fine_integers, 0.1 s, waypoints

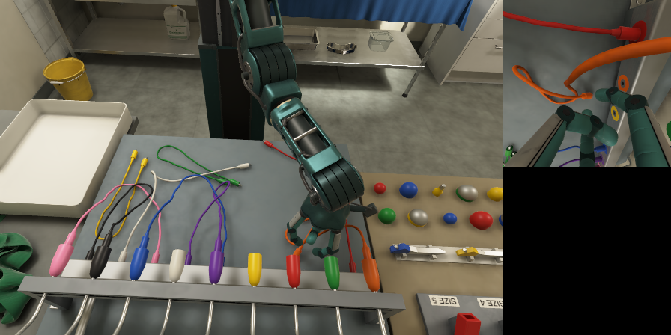R 516 207 923, 21 -12 -97, 85 -47 24, 34, tips 0 29 106, 20 12 152, -21 12 152. Base. Camera 780 67 1526, -61 0 -79, -3 100 3
51642,20744,92330,25161,14880,1854,3441,0,2948,10620,2006,1158,15235,-2068,1194,15189,0,0,0

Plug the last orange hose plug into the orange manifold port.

51454,20552,92053,25506,14755,1622,3472,0,2938,10626,1975,1159,15186,-2037,1213,15132,-3,0,-1
